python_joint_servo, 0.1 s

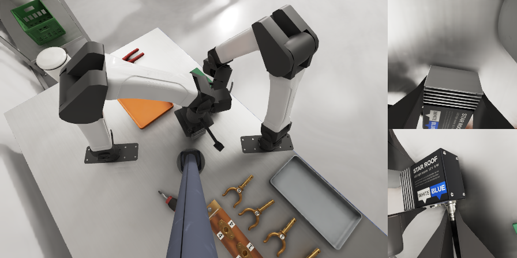R joints 33 23 118 64 54 99, 195 -51 22, -62 30 -73, 78 36 -51, 9. L joints 78 19 104 60 100 102, 117 -32 22, 16 9 -98, -40 92 2, 60. Camera -104 -4 619, 36 -2 -93, -7 -100 0
right.servo_j([0.579, 0.408, 2.062, 1.121, 0.945, 1.722])
right.gripper.move(0.009)
left.servo_j([1.363, 0.327, 1.824, 1.052, 1.745, 1.775])
left.gripper.move(0.060)

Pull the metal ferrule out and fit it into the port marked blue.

right.servo_j([0.582, 0.408, 2.062, 1.120, 0.943, 1.722])
right.gripper.move(0.020)
left.servo_j([1.363, 0.327, 1.824, 1.052, 1.745, 1.777])
left.gripper.move(0.050)
